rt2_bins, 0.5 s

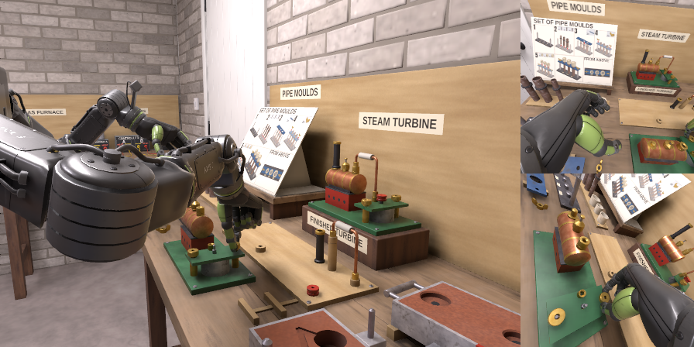R 503 -118 917, 0 0 -100, 70 72 0, 6, tips 10 32 124, 18 61 126, 6 45 70, -10 41 63, -21 39 56. L 457 189 1058, 23 -60 -77, -93 -36 0, 62, tips 15 -8 124, 21 -85 125, 4 -86 126, -13 -86 122, -28 -88 109. Camera 251 -819 1196, 40 90 -18, 91 -41 -1

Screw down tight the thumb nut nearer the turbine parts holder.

0 128 128 128 128 128 128 216 125 115 130 127 140 131 128 128 128 128 128 128 128 128 128 128 128 128 128 128 128 90 128 128 128 128 128 128 128 128 128 128 128 128 128 128 128
